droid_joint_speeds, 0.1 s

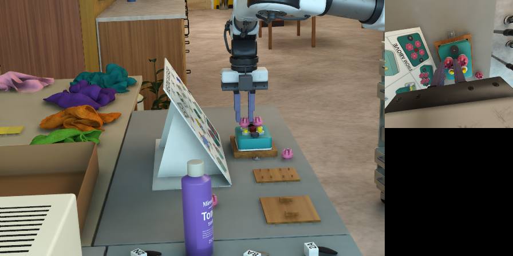R joints -10 105 104 119 84 71 -2, 535 -312 79, 1 -1 -100, -97 23 -1, 20. Torso joints 576. Base. Camera 1008 1079 497, -23 -93 -29, -97 25 -4

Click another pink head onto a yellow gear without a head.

[0.01, 0.01, 0.01, 0.00, 0.01, 0.01, -0.02, 0.90, -0.001, 0.000, 0.000, 0.00]
